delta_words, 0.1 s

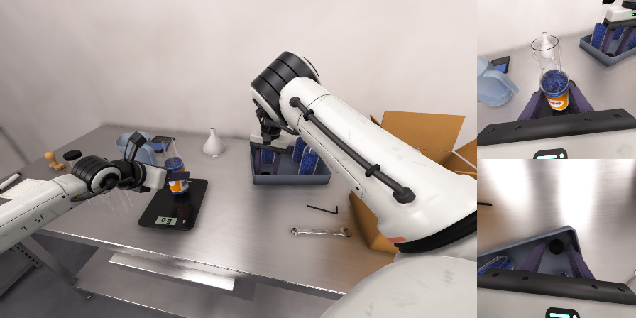R 108 465 562, 0 100 0, -91 0 41, 56. L -200 387 469, 27 60 75, 94 0 -35, 57. Camera 491, 0 58 82, 100 0 0

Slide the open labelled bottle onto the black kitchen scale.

R right 1 up 27 near 3 L down 3 near 1 tipaway 0 close 10
